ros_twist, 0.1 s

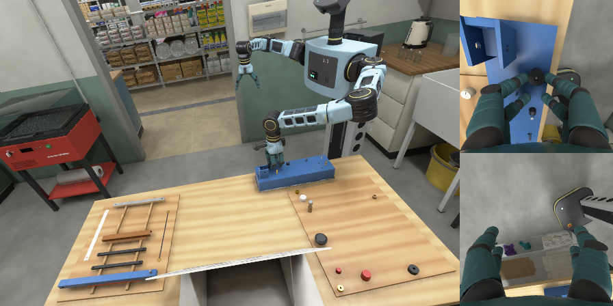R 362 -341 239, 0 0 -100, -87 50 0, 112, tips 19 -66 131, 19 66 131, -19 66 131, -19 -66 131. L 513 202 80, -1 0 -100, -20 -98 0, 22, tips 19 19 131, 19 -19 131, -19 -17 130, -19 16 131. Base. Camera 925 904 770, -23 -77 -60, -91 39 -14

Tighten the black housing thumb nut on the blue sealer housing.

right_twist: {linear: {x: 0.000, y: 0.000, z: 0.000}, angular: {x: 0.00, y: 0.00, z: 0.00}}
right_gripper: {position: 0.112}
right_thumb: {thumb_x: 0.000, thumb_y: 0.000, thumb_z: 0.000}
right_index: {index_x: 0.000, index_y: 0.000, index_z: 0.000}
right_middle: {middle_x: 0.000, middle_y: 0.000, middle_z: 0.000}
right_ring: {ring_x: 0.000, ring_y: 0.000, ring_z: 0.000}
left_twist: {linear: {x: 0.007, y: -0.036, z: 0.002}, angular: {x: 0.00, y: 0.00, z: 2.14}}
left_gripper: {position: 0.031}
left_thumb: {thumb_x: 0.000, thumb_y: 0.011, thumb_z: 0.000}
left_index: {index_x: 0.000, index_y: -0.011, index_z: 0.000}
left_middle: {middle_x: 0.000, middle_y: 0.000, middle_z: 0.000}
left_ring: {ring_x: 0.000, ring_y: 0.000, ring_z: 0.000}
cmd_vel: {linear: {x: 0.000, y: 0.000}, angular: {z: 0.00}}
